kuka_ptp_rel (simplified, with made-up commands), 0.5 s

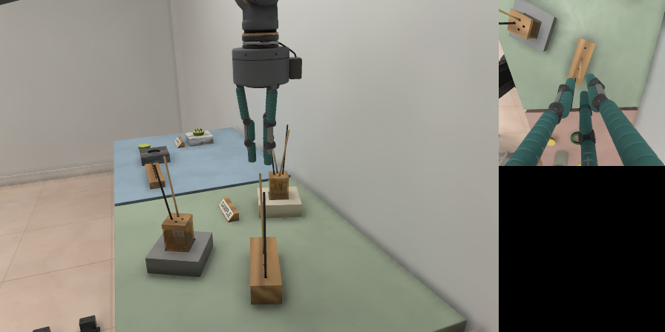R joints -12 -16 59 53 -23 81 54, 648 267 269, 0 0 -100, 75 67 0, 24. Torso joints 972. Camera 418 -362 505, 29 89 -36, 95 -32 -3

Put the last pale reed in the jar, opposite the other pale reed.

PTP_REL {A1 1.75, A2 -3.28, A3 3.02, A4 6.69, A5 3.26, A6 -13.18, A7 7.10}
